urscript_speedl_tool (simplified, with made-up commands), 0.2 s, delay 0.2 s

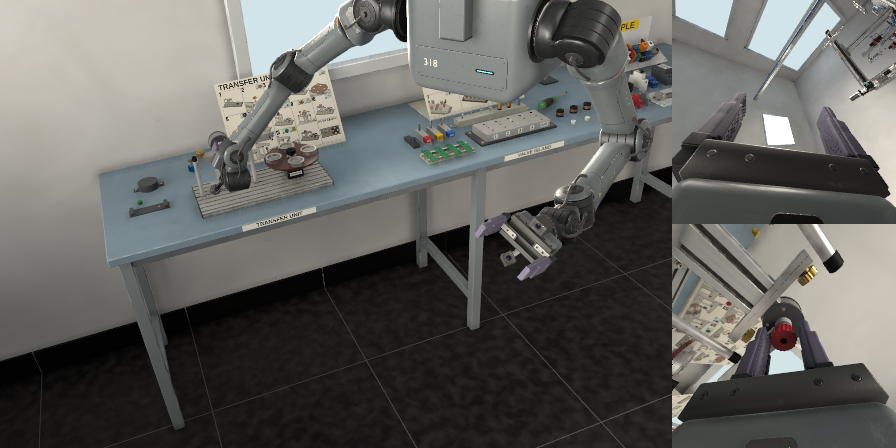R -437 876 1818, -34 0 94, -77 -57 -29, 39. L 235 672 907, -66 -28 -70, 58 40 -71, 94. Base. Camera 1871, -5 55 84, 100 9 0

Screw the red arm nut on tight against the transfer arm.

right: speedl(in_tool([0.000, 0.000, 0.000, 0.00, 0.00, 0.00]), a=5)
right: rq_move(255)
left: speedl(in_tool([0.000, 0.000, 0.000, 0.00, 0.00, 0.00]), a=5)
left: rq_move(0)
set_base([0.000, 0.000, 0.00])
